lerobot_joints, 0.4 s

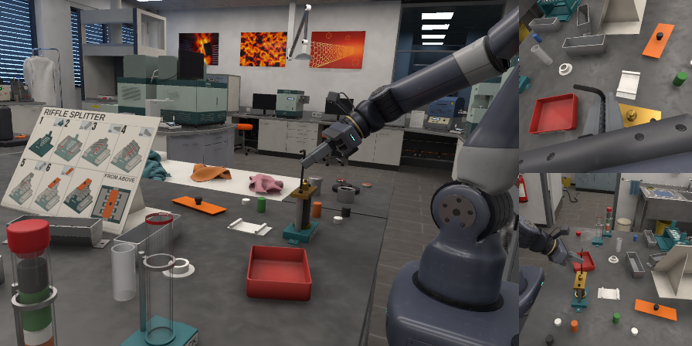R joints 25 -8 124 60 49 -92, 398 3 189, 66 41 -63, 53 -85 0, 4. Torso joints 490. Base. Camera 126 781 341, 44 -87 -22, -89 -46 5
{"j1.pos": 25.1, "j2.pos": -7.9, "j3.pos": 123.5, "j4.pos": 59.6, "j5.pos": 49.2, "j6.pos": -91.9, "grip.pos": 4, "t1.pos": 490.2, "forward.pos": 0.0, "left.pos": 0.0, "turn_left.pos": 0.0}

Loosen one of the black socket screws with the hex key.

{"j1.pos": 16.1, "j2.pos": -13.2, "j3.pos": 122.9, "j4.pos": 46.5, "j5.pos": 32.7, "j6.pos": -62.3, "grip.pos": 0, "t1.pos": 490.2, "forward.pos": -0.1, "left.pos": -0.1, "turn_left.pos": 0.0}
